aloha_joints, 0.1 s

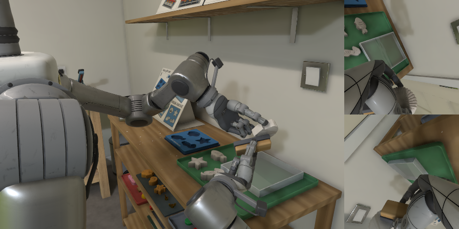R joints -9 7 4 128 -127 38 -30, 539 -175 189, 76 26 59, 50 34 -79, 19, tips 15 27 134, 16 77 135, 7 49 68, -11 46 61. L joints 60 18 -39 109 -142 85 -19, 576 -169 238, 31 -92 -24, -53 -38 76, 31, tips 13 -18 134, 17 -82 135, 7 -49 67, -11 -46 60. Torso joints 733. Base. Camera 55 -554 480, 51 80 -31, 83 -55 -4
[1.048, 0.315, -0.680, 1.909, -2.482, 1.489, -0.337, 0.30, 0.013, -0.018, 0.134, 0.017, -0.082, 0.135, 0.007, -0.049, 0.067, -0.011, -0.046, 0.060, -0.157, 0.123, 0.064, 2.237, -2.223, 0.668, -0.520, 0.19, 0.015, 0.027, 0.134, 0.016, 0.077, 0.135, 0.007, 0.049, 0.068, -0.011, 0.046, 0.061, 0.733, 0.000, 0.000, 0.000]

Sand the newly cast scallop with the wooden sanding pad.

[1.023, 0.339, -0.685, 1.975, -2.477, 1.507, -0.318, 0.16, 0.018, -0.052, 0.125, 0.020, -0.048, 0.125, 0.007, -0.048, 0.068, -0.011, -0.046, 0.061, -0.157, 0.122, 0.063, 2.240, -2.224, 0.670, -0.519, 0.04, 0.022, 0.058, 0.124, 0.021, 0.044, 0.123, 0.007, 0.049, 0.069, -0.011, 0.046, 0.061, 0.733, 0.000, 0.000, 0.000]
